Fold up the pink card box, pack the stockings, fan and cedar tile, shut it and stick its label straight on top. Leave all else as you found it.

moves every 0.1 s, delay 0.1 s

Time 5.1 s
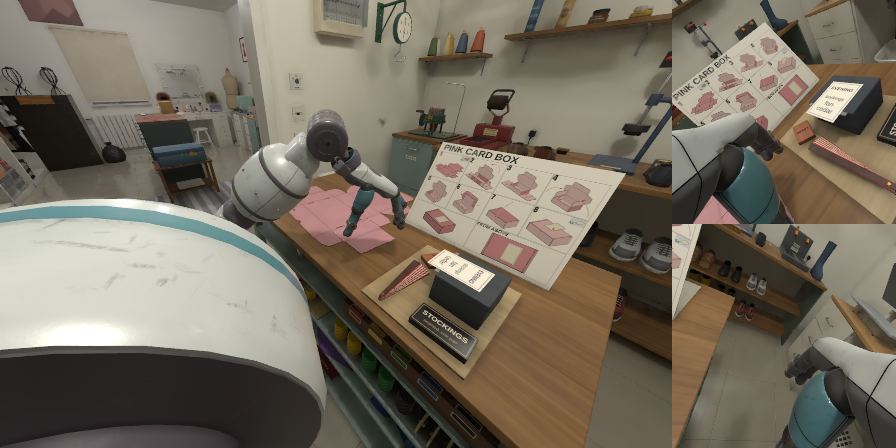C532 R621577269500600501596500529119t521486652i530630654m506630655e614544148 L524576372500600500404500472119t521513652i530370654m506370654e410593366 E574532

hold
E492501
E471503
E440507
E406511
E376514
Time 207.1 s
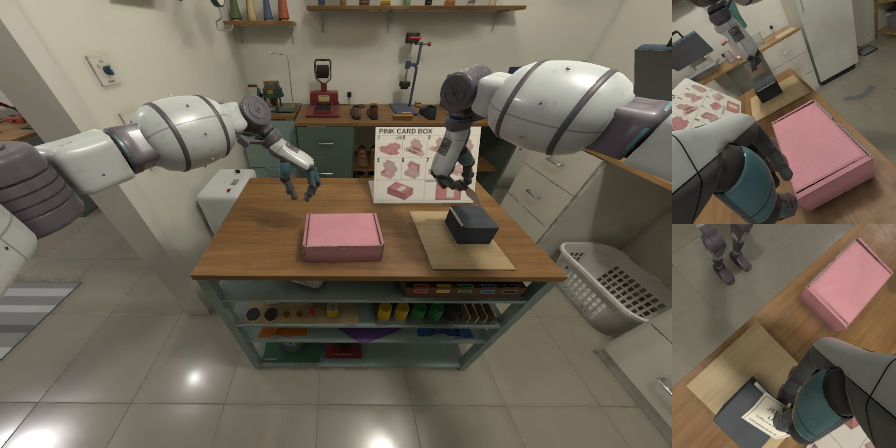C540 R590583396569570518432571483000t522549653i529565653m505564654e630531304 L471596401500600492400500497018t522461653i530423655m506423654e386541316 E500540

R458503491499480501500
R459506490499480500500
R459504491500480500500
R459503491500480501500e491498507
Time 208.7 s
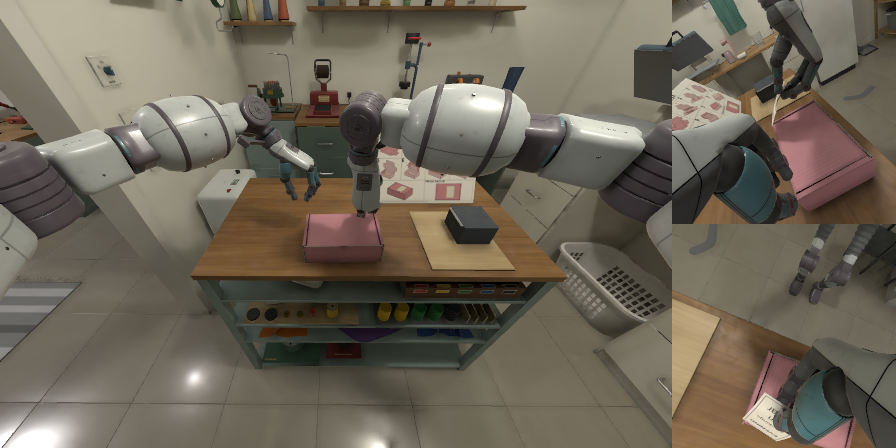C540 R520591383512570570490571430000t522549653i529565653m506564654e611535318 L472596402500600492400500497018t522461653i530423655m506423654e386542316 E500540

R478520492500488501500 L542506491504500500500e510501506
R493526491 L544506492505500500500e511499506
R500527488500499500500 L544506492505500500500e513499507
R501524486 L540505492504500499500e513500507
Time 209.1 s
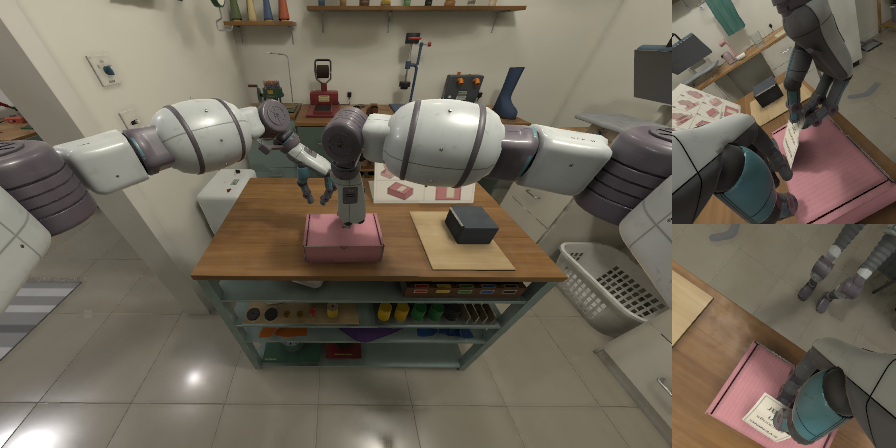C540 R509598380499571571502571429000t522549653i529565653m506564654e607538320 L486598399499600496400499497018t522461653i530423655m506423654e390542318 E500540

R501522485 L524504494
R500519488 L509501498
R499512492 L500500500
R499505497
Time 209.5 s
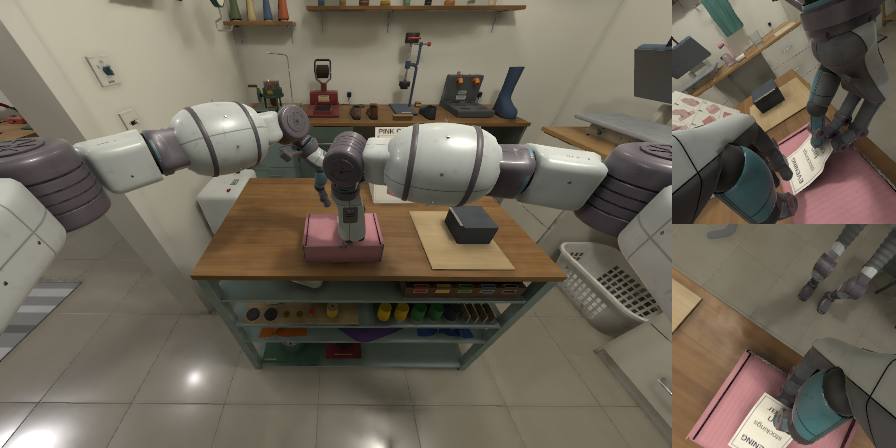C540 R509608374499571571502571429000t522549653i529565653m506564654e609544319 L498600397500600500400500497018t522461653i530423655m506423654e394542320 E500540

hold
hold
R501500500500499500500 L510507497
R502500500500498500500 L520514493
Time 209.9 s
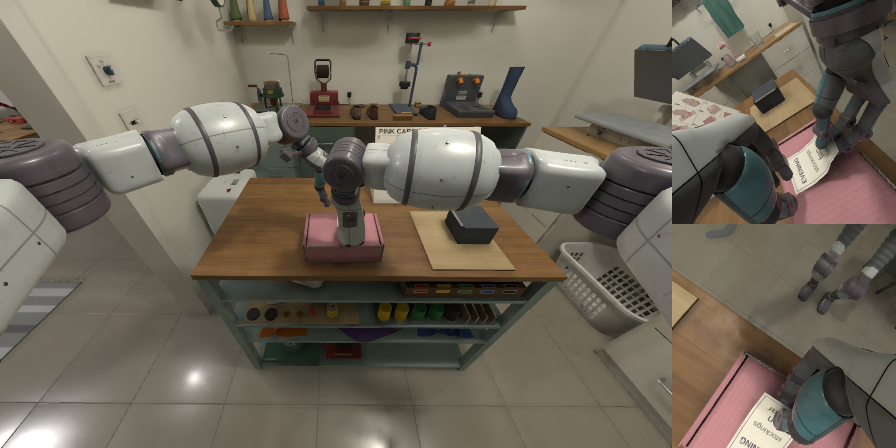C540 R509609374499571571502571429000t522549653i529565653m506564654e609544319 L498600397500600500400500497018t522461653i530423655m506423654e394542320 E500540

R502500500500497500500 L527519491
R503500500500497500500 L525518493501500500500e511504505
Re502496499 L518517494
L508515497
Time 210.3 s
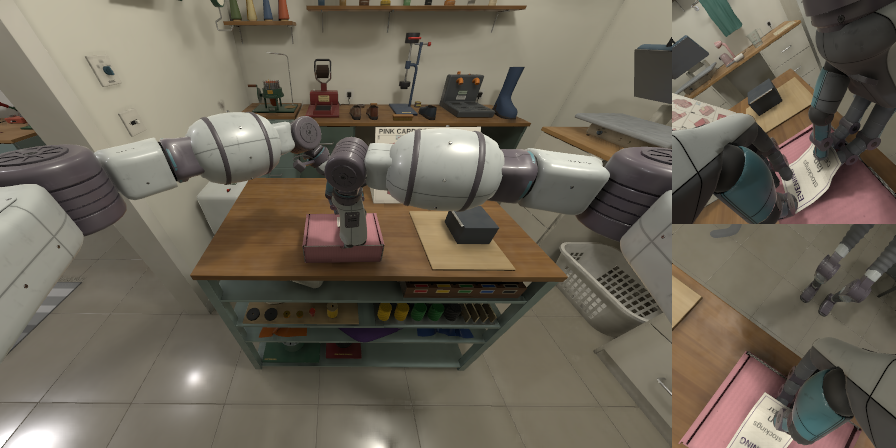C540 R510609374496571571505571430000t522549653i529565653m506564654e610544318 L507606394500600500400500497018t522461653i530423655m506423654e398544322 E500540

L502512499
L500513500500500500500
L500511500
R500500500t499509497i500496499m500497499 L501511500
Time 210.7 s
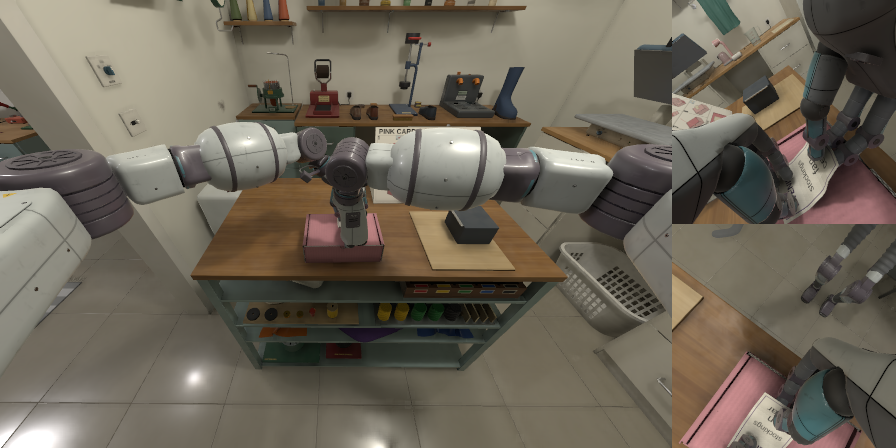C540 R510609374496571571505571430000t522549653i529565653m506564654e610543318 L509612393500600500400500497018t522461653i530423655m506423654e400547322 E500540

Rt500503499i500499499m500499499 L500512500t499500500
Rt500499500i500501500m500500499 Li500499500
Rm500500499
Rt500499500i500501500 Lt499500500
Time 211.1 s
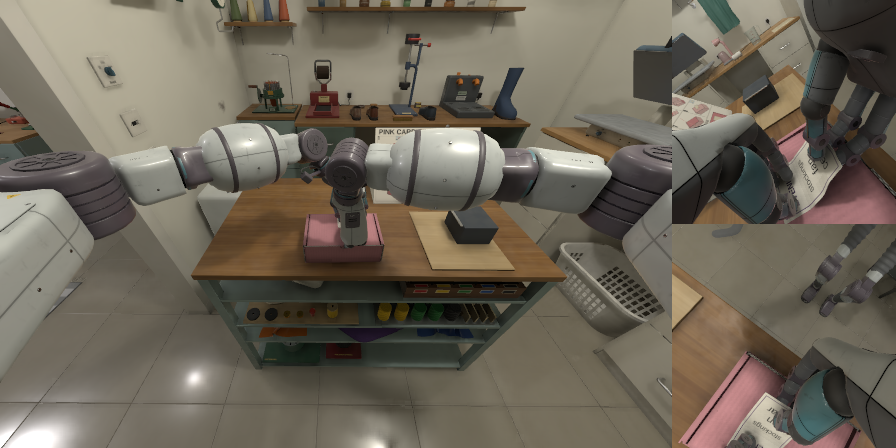C540 R510609374496570571505571430000t521548653i529566653m506565654e610543319 L509612394500600500400500497018t522462653i530423654m506423654e400547323 E500540

Rt500499500i500502500m500501500
Rt500497500i500504500m500503500 Li500498500
Rt500493500i500509501m500509500 Lt498499500
Rt500491500i500514500m501513499 Lm500499501
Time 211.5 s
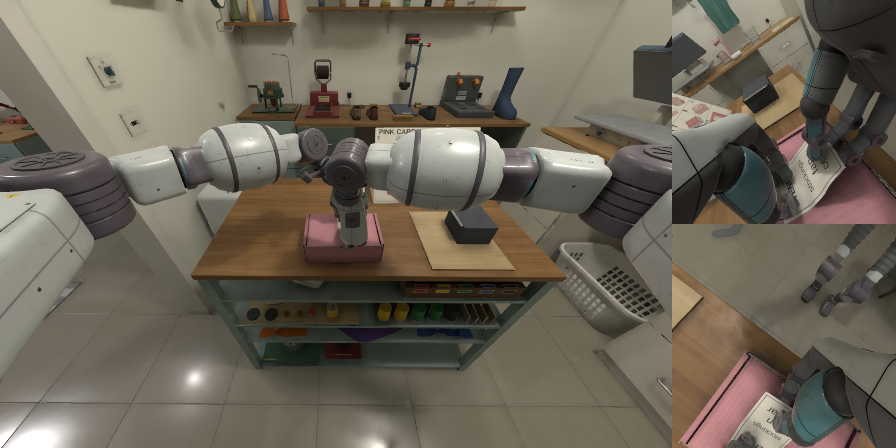C540 R510609374496570571505571430003t521545653i529569654m506568654e610543319 L509612394500600500400500497018t522462653i530423654m506423654e400547323 E500540

Ri501514500m501514499
Ri501511500m501510500 Li500499501
Rm500507501 Li500499501
Ri500497500
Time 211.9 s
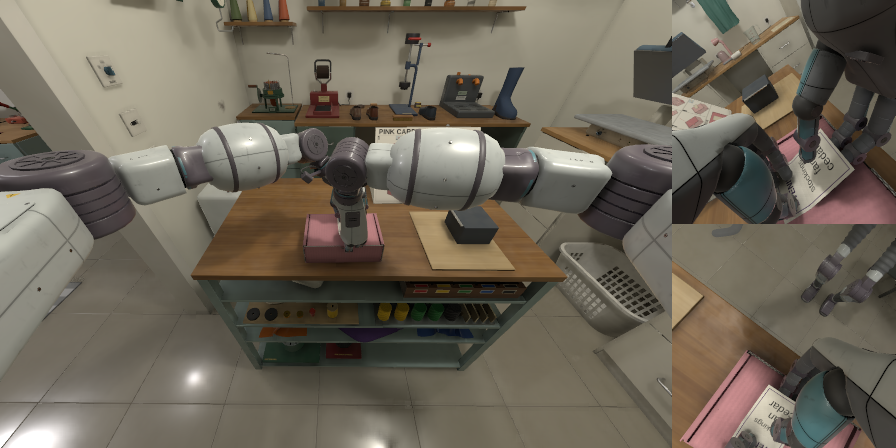C540 R510609374496570571505571430024t521537653i530584654m506579653e610543319 L509612394499600500400499497018t522462653i530423654m506423654e400547323 E500540

Ri500494500m499505501
Ri500495501m499505502 Lt497499500i500498501
hold
Ri500499500m500504502 Lm500498501
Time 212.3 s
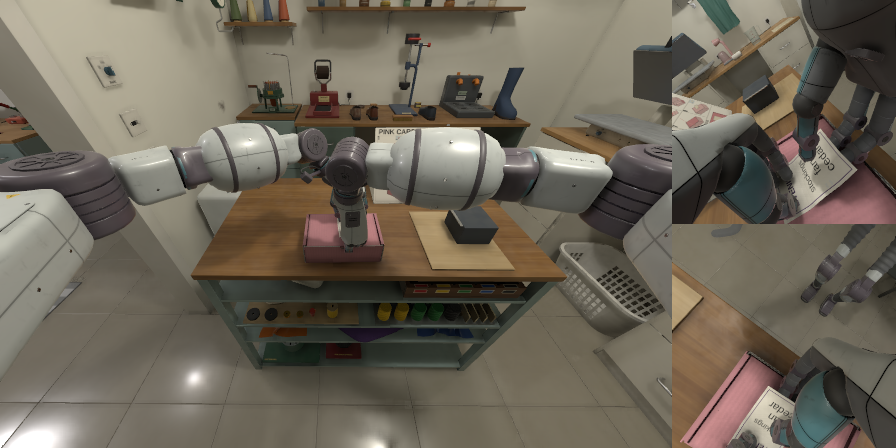C540 R510609374496570571505571430023t521537653i530580654m506580654e610543319 L509612394500600500400500497018t522462653i530423655m506423654e400547323 E500540

R500502499
R500500493m500503501
R500499485
R500497478 Li500497501
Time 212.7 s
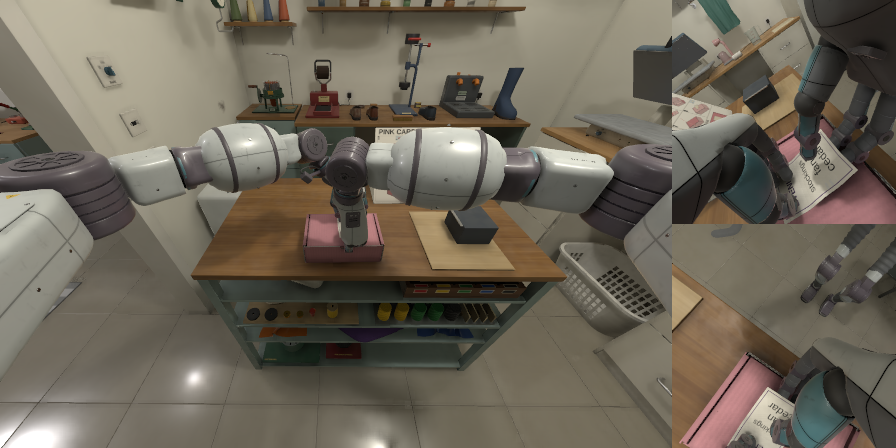C540 R510608373496570571505571430023t521537653i530580654m506581655e610543318 L509612394500600500400500497018t522462653i530423655m506423654e400547323 E500540

R499495477498500500500i500499500m500500499
R494489494493501500500t500504500i500496500m500498499 Lt496501500
R489487517488503501500i500496500m500498499
R487494535487503501500i500495500e473496514 Lt497502500
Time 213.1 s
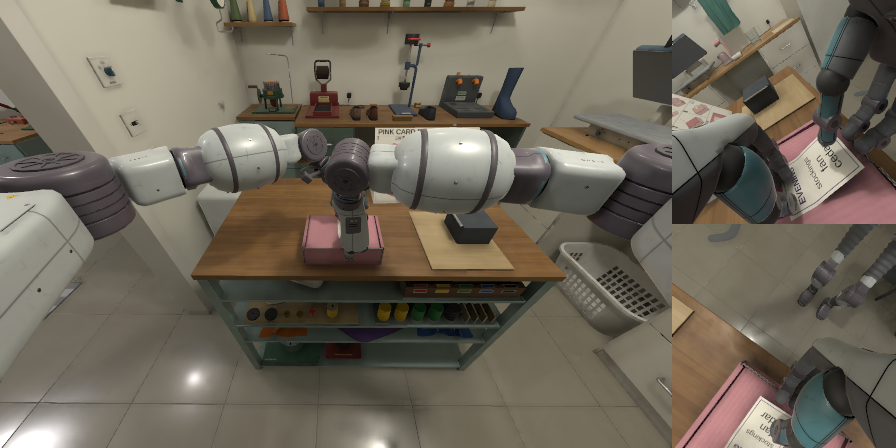C540 R509605368497574568504568427019t521539653i530577654m506580655e608542320 L509612394500600500400500497016t521460653i529424655m506422655e400548323 E500540

R490504540490501500500t500503500i500495500e473500513
R494512533494500500500t500503500i500495500e479504510 Li501496500
R497516521497500500500t500503500i500495500 Lt497503501
R499518512t500503500i500495500 Li501496501
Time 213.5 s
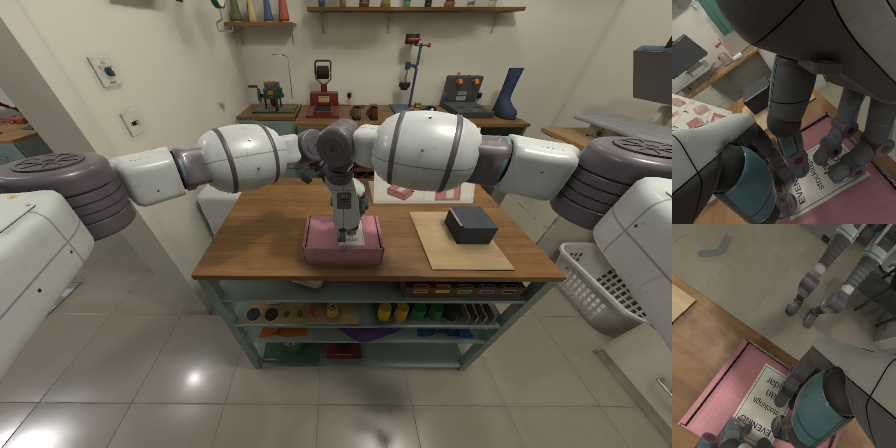C540 R506606380498582558502558418013t521542653i530572655m506580654e601542323 L509612394501600500400501497017t521460653i530423654m506422655e400548323 E500540

R500515508t500503500i500495500 Lt497504501
R500511504t500503500i500495500 Li500498501
Rt500503500i500497500 Lt497505501
Rt500503500
